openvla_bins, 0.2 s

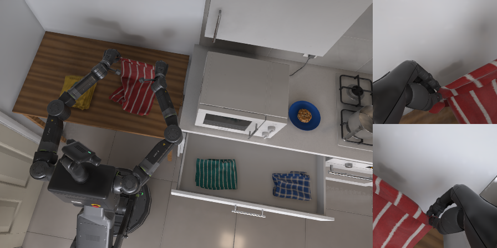R -172 -355 1685, -9 -19 98, 14 -97 -18, 0, tips 12 39 124, 24 49 125, 5 55 126, -10 43 56, -22 42 51. L -426 -422 1696, 17 -15 97, -19 97 18, 0, tips 14 -38 124, 21 -52 126, 3 -52 126, -13 -47 122, -28 -49 109. Base. Camera 2441, 5 -34 -94

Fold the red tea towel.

126 133 120 111 126 127 0 128 128 128 128 128 128 128 128 128 128 128 128 128 128 128 126 135 120 112 123 130 0 128 128 128 128 128 128 128 128 128 128 128 128 128 128 128 128 128 128
